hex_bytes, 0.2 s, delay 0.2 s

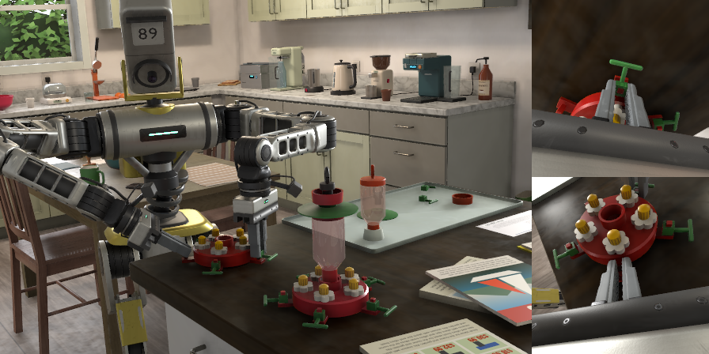R -195 454 1338, 81 57 14, 17 0 -99, 7. L -38 453 1313, 0 100 -1, -46 -1 -89, 15. Base. Camera 486, -1 22 98, 100 5 0

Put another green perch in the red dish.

800800800800800800FEE8078087DD800800800F03800800800
